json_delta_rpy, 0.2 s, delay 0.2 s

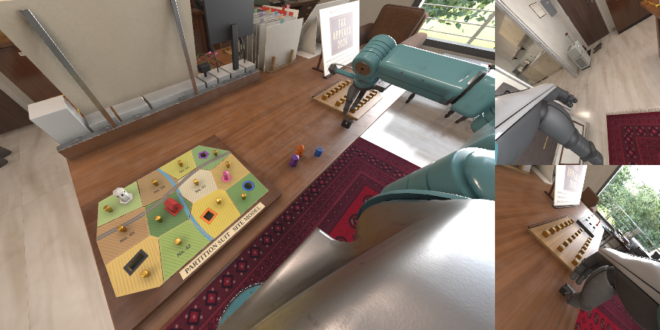R 386 -683 86, 0 0 -100, 8 -100 0, 25, tips 15 27 124, 24 67 126, 7 67 126. L 95 539 309, 0 0 -100, -78 -63 0, 96, tips 15 12 123, 21 -106 124, 4 -106 125. Base. Head -39 52. Camera 199 -48 435, 48 -39 -78, -63 -78 0

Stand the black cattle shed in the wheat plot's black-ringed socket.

{"right": {"position": {"x": -1.8, "y": -2.0, "z": -5.6}, "rotation": {"roll": 0.0, "pitch": 0.1, "yaw": -0.5}, "grip": 0.25}}
